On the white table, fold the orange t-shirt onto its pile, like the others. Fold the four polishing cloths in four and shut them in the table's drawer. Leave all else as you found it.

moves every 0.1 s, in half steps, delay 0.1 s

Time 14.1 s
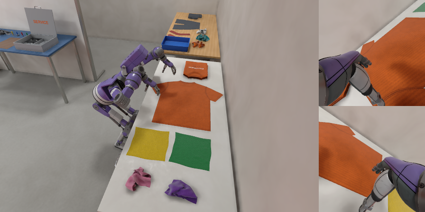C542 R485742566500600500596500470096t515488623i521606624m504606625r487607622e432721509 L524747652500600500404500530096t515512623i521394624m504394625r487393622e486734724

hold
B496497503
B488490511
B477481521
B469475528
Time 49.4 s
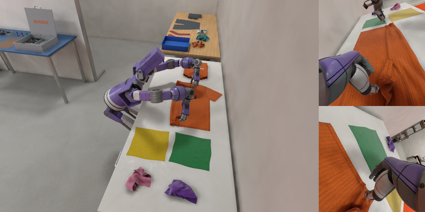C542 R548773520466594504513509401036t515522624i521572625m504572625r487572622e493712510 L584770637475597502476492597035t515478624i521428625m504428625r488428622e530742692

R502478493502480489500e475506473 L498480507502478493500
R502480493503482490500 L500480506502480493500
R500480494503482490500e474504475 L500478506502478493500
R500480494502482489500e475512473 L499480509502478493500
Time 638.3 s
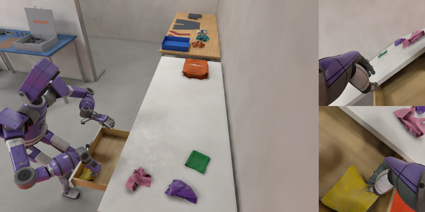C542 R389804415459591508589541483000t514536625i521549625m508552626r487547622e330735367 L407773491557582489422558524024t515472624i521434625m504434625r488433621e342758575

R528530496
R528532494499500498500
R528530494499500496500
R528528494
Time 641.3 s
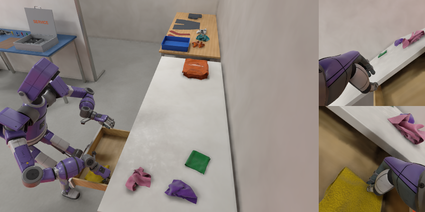C542 R407816412485599503597516481000t514536625i521549625m508552627r487547622e332742372 L407773491557582489422558524024t515472624i521434625m504434625r488433621e342758575

R502500499500500494500
R502500499
R502502499499500498500
hold
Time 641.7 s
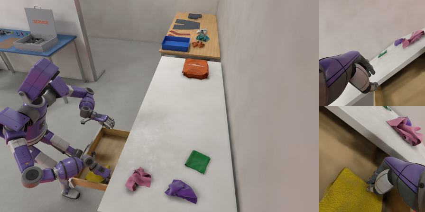C542 R407816412488599502597512481000t514536625i521549625m508552627r487547622e331742372 L407773491557582489422558524024t515472624i521434625m504434625r488433621e342758575

hold
hold
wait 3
Rt505535483i498481491m497488493r500501500
Rt503519492i499495497m497497496r500508500
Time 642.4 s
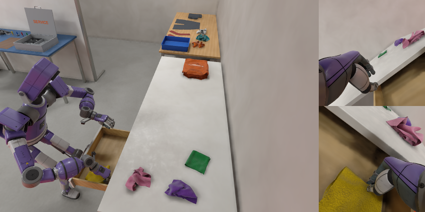C542 R407816412488599502597512481000t514536625i521549625m508552627r487547622e331742372 L407773491557582489422558524024t515472624i521434625m504434625r488433621e342758575

Rt502500499i500511501m498509499r499515500
Rt502492500i500516501m500511499r500516500
Rt502489501i501518501m500513500r501512500
Rt501490501i500510499m500508500r501506500
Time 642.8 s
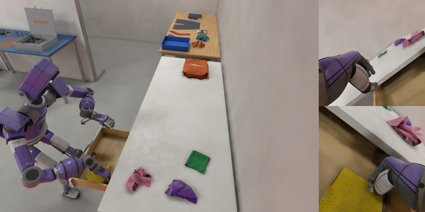C542 R407817411488599502597512481012t515534624i521560626m504561625r487562622e331742372 L407773491557582489422558524024t515472624i521434625m504434625r488433621e342758575

Rt500496500i500503499m500503500
Rt500500499i500498499
Rt500501500m500499500
hold
hold
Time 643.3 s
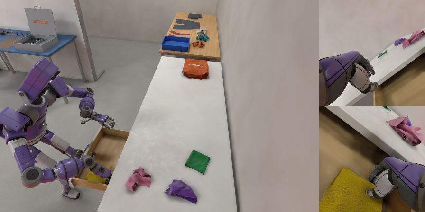C542 R407817412488599502597512481022t515528624i521565625m504566625r488566622e331742372 L407773491557582489422558524024t515472624i521434625m504434625r488433621e342758575

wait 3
R500492500499500498500 L505500496501502502500t500507500i500493500m500493500r500493500
R500482500499500496500 L511500494503504501500t500510500i500490500m500490500r500490500
R500470500498500494500 L516498492
R500464500500500494500 L521498488502504499500i500495500
